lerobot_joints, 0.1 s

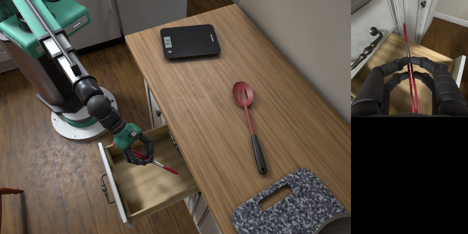R joints 15 79 117 17 -48 65, 874 -173 782, 70 3 -71, 5 -100 0, 0, tips 19 -6 141, 18 8 141, -18 14 142, -18 -7 140. Torso joints 627. Camera 1153 -373 1601, -32 41 -85, 79 62 0
{"j1.pos": 15.5, "j2.pos": 79.3, "j3.pos": 116.5, "j4.pos": 17.0, "j5.pos": -48.2, "j6.pos": 65.2, "grip.pos": 0, "thumb_x.pos": 18.5, "thumb_y.pos": -5.5, "thumb_z.pos": 140.9, "index_x.pos": 18.4, "index_y.pos": 8.0, "index_z.pos": 141.1, "middle_x.pos": -18.4, "middle_y.pos": 14.0, "middle_z.pos": 141.6, "ring_x.pos": -18.4, "ring_y.pos": -7.3, "ring_z.pos": 140.2, "t1.pos": 627.4}

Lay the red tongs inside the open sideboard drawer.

{"j1.pos": 15.6, "j2.pos": 78.0, "j3.pos": 115.2, "j4.pos": 17.7, "j5.pos": -47.3, "j6.pos": 64.7, "grip.pos": 0, "thumb_x.pos": 18.5, "thumb_y.pos": 12.4, "thumb_z.pos": 129.1, "index_x.pos": 18.4, "index_y.pos": -20.9, "index_z.pos": 121.1, "middle_x.pos": -18.4, "middle_y.pos": -12.9, "middle_z.pos": 125.8, "ring_x.pos": -18.4, "ring_y.pos": 19.5, "ring_z.pos": 122.5, "t1.pos": 599.4}
